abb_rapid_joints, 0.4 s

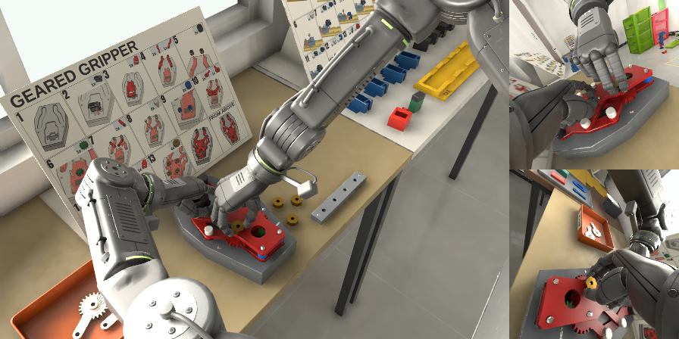R joints 125 22 -146 111 87 -10 34, 494 -50 75, -1 -1 -100, 59 81 -1, 15, tips 12 25 104, 20 54 105, 5 52 105, -8 35 48, -18 34 44. L joints 79 3 -89 32 137 -81 -74, 557 -40 53, -32 -17 -93, 14 96 -22, 0, tips 27 -65 79, 25 -92 102, 4 -33 54, -8 -31 50, -19 -31 46. Torso joints 606. Base. Camera 199 316 701, 40 -56 -72, -80 -59 1
T_ROB_R: MoveAbsJ [125.0,22.0,-145.9,111.0,86.9,-9.7,34.0], vmax, fine, tool0;
T_ROB_R: g_MoveTo 15.3;
T_ROB_R: Set_thumb [11.9,25.4,104.1];
T_ROB_R: Set_index [20.4,54.1,104.9];
T_ROB_R: Set_middle [5.3,52.5,105.1];
T_ROB_R: Set_ring [-7.9,34.5,48.0];
T_ROB_R: Set_little [-17.9,33.8,43.5];
T_ROB_L: MoveAbsJ [78.6,2.8,-89.2,31.7,136.8,-81.0,-74.2], vmax, fine, tool0;
T_ROB_L: g_MoveTo 0.0;
T_ROB_L: Set_thumb [27.1,-65.3,79.5];
T_ROB_L: Set_index [24.5,-92.0,101.7];
T_ROB_L: Set_middle [4.3,-33.5,53.8];
T_ROB_L: Set_ring [-8.3,-31.2,49.5];
T_ROB_L: Set_little [-18.6,-31.3,45.8];
Set_torso [605.8];
Set_base [0.0,0.0,0.0];

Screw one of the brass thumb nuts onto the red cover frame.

T_ROB_R: MoveAbsJ [111.7,27.1,-124.3,117.7,54.2,-55.8,94.5], vmax, fine, tool0;
T_ROB_R: g_MoveTo 0.3;
T_ROB_R: Set_thumb [16.5,35.5,101.0];
T_ROB_R: Set_index [18.7,49.3,103.7];
T_ROB_R: Set_middle [5.2,48.8,102.7];
T_ROB_R: Set_ring [-8.9,35.4,47.1];
T_ROB_R: Set_little [-17.9,34.7,42.6];
T_ROB_L: MoveAbsJ [78.8,2.9,-89.6,32.0,136.2,-80.6,-73.8], vmax, fine, tool0;
T_ROB_L: Set_thumb [27.0,-65.2,79.4];
T_ROB_L: Set_index [22.1,-82.1,105.2];
T_ROB_L: Set_middle [4.2,-33.5,53.7];
T_ROB_L: Set_ring [-8.4,-31.6,48.8];
T_ROB_L: Set_little [-18.0,-31.1,46.1];
Set_torso [604.2];
Set_base [0.1,0.0,0.0];
